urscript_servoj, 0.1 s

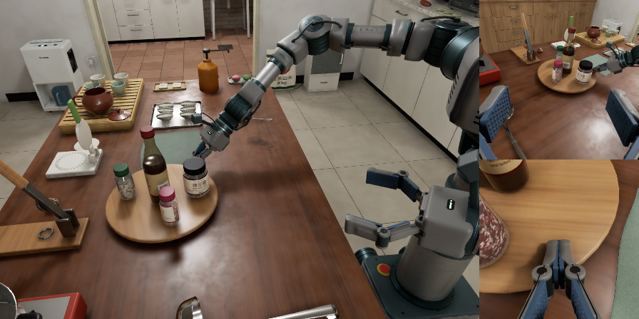R joints 96 33 -127 71 -112 7 40, 731 -198 44, 69 36 -63, 46 -89 0, 0. L joints 0 52 19 141 -108 43 2, 453 250 309, 80 -59 -12, -59 -81 4, 96. Torso joints 287. Camera 643 574 630, -6 -80 -60, -100 8 -1
servoj([1.6842, 0.5752, -2.2162, 1.2372, -1.9486, 0.1259, 0.6910]) # right
rq_move(255) # right
servoj([0.0079, 0.9044, 0.3385, 2.4557, -1.8826, 0.7562, 0.0399]) # left
rq_move(0) # left
set_torso([0.287])

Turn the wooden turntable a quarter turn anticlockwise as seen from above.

servoj([1.6838, 0.5798, -2.2005, 1.2462, -1.8982, 0.1547, 0.6332]) # right
servoj([0.0138, 0.9064, 0.3345, 2.4558, -1.8855, 0.7577, 0.0451]) # left
